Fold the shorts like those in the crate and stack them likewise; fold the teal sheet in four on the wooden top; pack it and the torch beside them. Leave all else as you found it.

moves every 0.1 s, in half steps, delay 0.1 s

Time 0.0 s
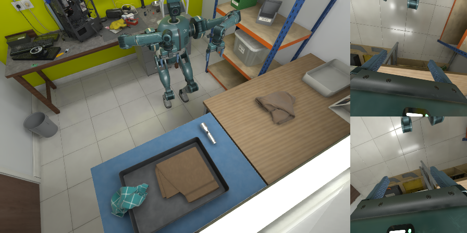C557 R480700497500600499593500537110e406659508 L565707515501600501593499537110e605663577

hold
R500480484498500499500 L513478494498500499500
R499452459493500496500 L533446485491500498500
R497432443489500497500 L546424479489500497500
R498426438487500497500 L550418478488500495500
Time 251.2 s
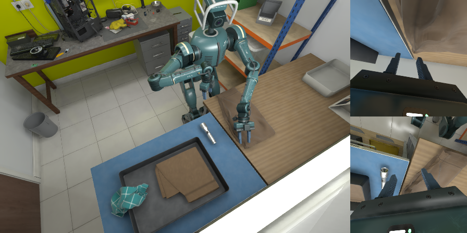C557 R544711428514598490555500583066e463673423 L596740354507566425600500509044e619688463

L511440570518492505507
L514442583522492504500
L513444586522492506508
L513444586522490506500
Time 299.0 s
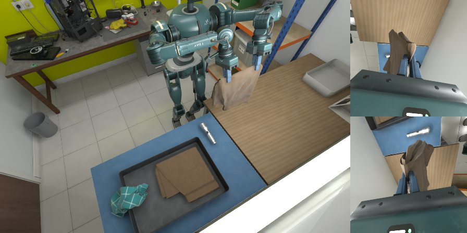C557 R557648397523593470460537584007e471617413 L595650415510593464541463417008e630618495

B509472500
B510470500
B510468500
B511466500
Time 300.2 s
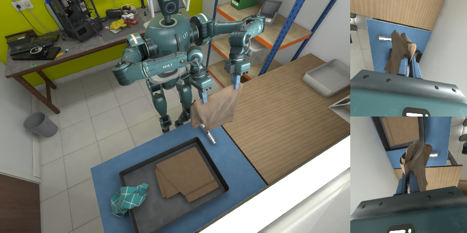C557 R524648364523593470459537584007e438617380 L562650383510593464541463417008e597618464

B513461500
B513461500
B512462500
B512462500
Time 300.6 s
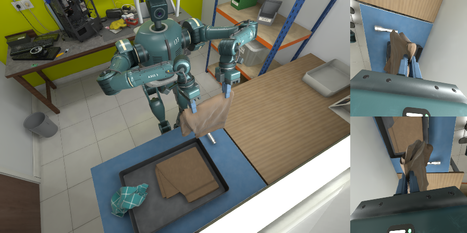C557 R511648352523593470459537584007e425617368 L549650370510593464541463417008e584618451

B512464500
B511465500
B510467500
B510469500
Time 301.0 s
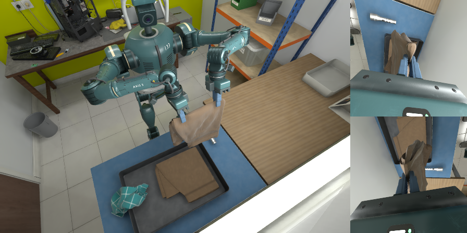C557 R499648340523593470459537584007e413617357 L537650359510593464541463417008e572618440

B510471500
B509473500
B508476500
B507479500
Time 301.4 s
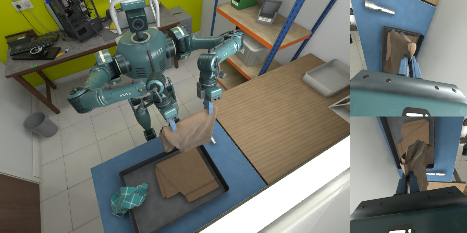C557 R489649331523593470459537584007e404617347 L528650349510593464541463417008e562618430

B506481500
B505484500
B504486500
B503489500
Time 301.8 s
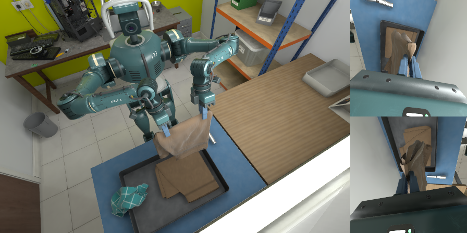C557 R483648325523593470459537584007e397617341 L521650343510593464541463417008e556618424

B503492500
hold
hold
hold
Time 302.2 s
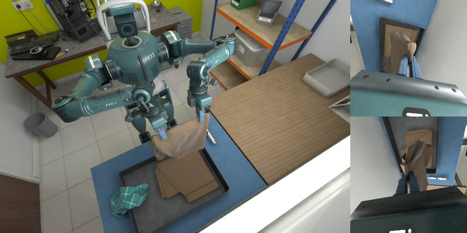C557 R480648322523593470459537584007e395617338 L518650341510593464541463417008e553618421

hold
hold
hold
hold
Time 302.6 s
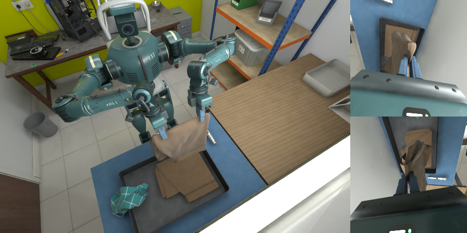C557 R481648322523593470459537584007e395617339 L519650341510593464541463417008e553618422

hold
hold
hold
hold
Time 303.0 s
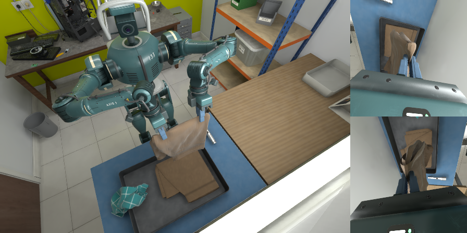C557 R481648322523593470459537584007e395617339 L519650341510593464541463417008e553618422

hold
hold
hold
hold
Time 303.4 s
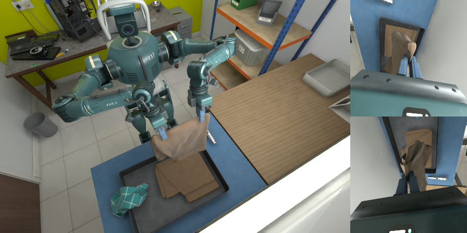C557 R481648322523593470459537584007e395617339 L519650341510593464541463417008e553618422

hold
hold
hold
hold
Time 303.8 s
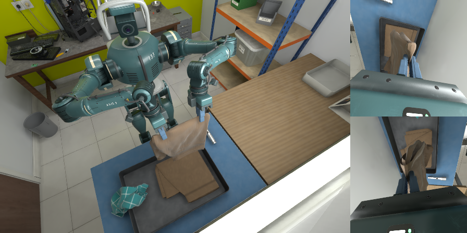C557 R481648322523593470459537584007e395617339 L519650341510593464541463417008e553618422

hold
hold
hold
hold
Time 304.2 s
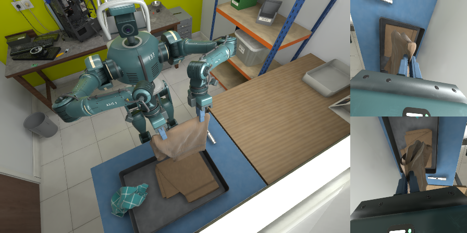C557 R481648322523593470459537584007e395617339 L519650341510593464541463417008e553618422

R507510479498500499500 L509510479498500499500
R516520460495500497500 L516520460495500497500
R521526449493500498500 L521526449495500497500
R521524449493500498500 L521524449493500498500
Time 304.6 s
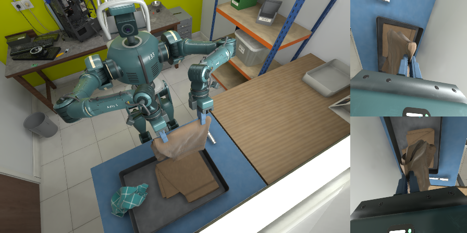C557 R482651318524592469460538583007e396619338 L520652337511592462540461417008e553619420

R520522451493500498500 L520522451493500498500
R518522453493500498500 L520522453493500498500
R520524451493500498500 L520522451493500498500
R520524451493500496500 L520524453495500495500
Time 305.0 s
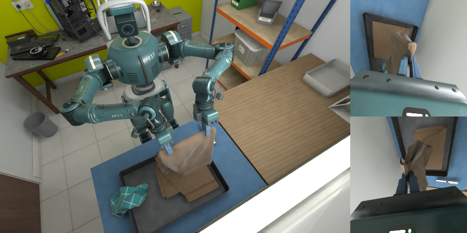C557 R486656308525590465460543581007e400623337 L525657326512590459540457419008e550623415

R518522460 L517524458495500495500e487508483
R514522467495500497500 L516524467493500498500
R513522472493500498500e510510499 L515522471
R513524472e511508501 L515522471495500497500
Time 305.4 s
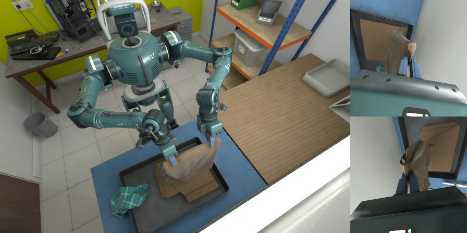C557 R490661298527588462461546580007e403626337 L529663317514588455539454420008e548626411

R513524472495500497500e513510501 L513524472495500497500
R513526472495500497500 L513526472495500497500
R513524472495500497500 L515524471495500497500
R515524471495500497500 L515524471495500497500
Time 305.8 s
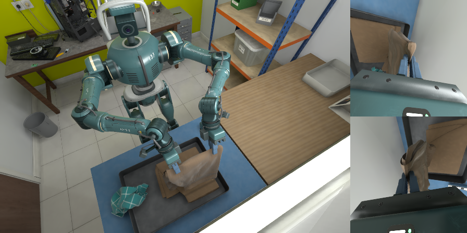C557 R493667292528587459462549578007e406629337 L532668311515587453538451422007e546629408

R515524471493502498500 L513524472495500497500
R513524472 L513524473495498497500
R510522476496500499500 L510522476496500499500
R506520484 L508520483
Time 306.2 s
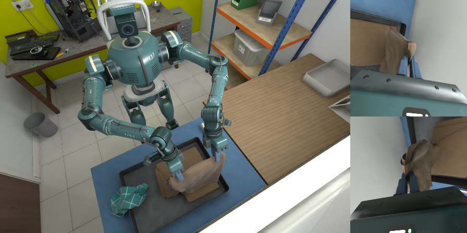C557 R496672286528585456463552577007e411632338 L535674305517585450537448423007e543633405

R505518488498500499500 L507518488498500499500
R507518488 L505518488
R507518488498500499500 L505518488498500499500
R505520488 L507520488
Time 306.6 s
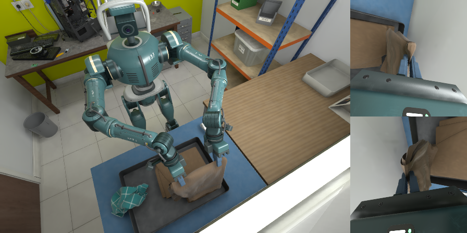C557 R498676283529584455463554576007e413635338 L536678301517584449537447424007e542635403

R505520486 L507520488
R505518488 L505518488
R504516493 L504516491
R503514495 L503514495
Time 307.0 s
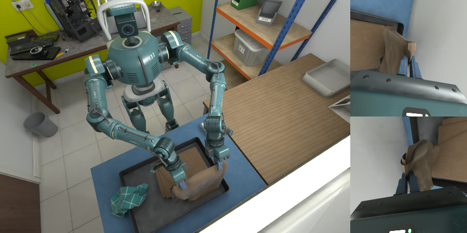C557 R499681280530584455463554576007e415638339 L537683299517584449536446424007e540638401

R501514496 L503514495
R501514496498500499500 L503514495
R501514496 L501514498
R501514498 L501514498
